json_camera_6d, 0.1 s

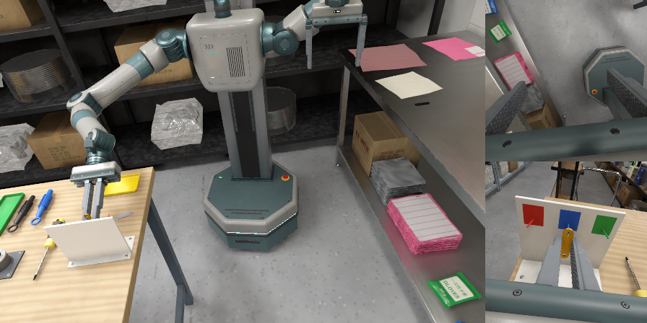R -415 158 891, 12 85 -52, -99 14 1, 15. L 272 -297 978, 12 77 63, -98 0 18, 128. Base. Camera 736, -12 -77 -63
{"right": {"position": [-0.415, 0.158, 0.891], "rotation": [-0.079, -0.510, -0.857, -0.989, 0.145, 0.005], "gripper": 0.015}, "left": {"position": [0.272, -0.297, 0.978], "rotation": [-0.141, 0.637, -0.758, -0.983, 0.000, 0.184], "gripper": 0.128}, "base": [0.000, 0.000, 0.000]}

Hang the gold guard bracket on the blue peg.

{"right": {"position": [-0.413, 0.164, 0.887], "rotation": [-0.080, -0.512, -0.856, -0.990, 0.143, 0.006], "gripper": 0.000}, "left": {"position": [0.272, -0.297, 0.978], "rotation": [-0.141, 0.636, -0.759, -0.983, 0.001, 0.184], "gripper": 0.128}, "base": [0.000, 0.000, 0.000]}
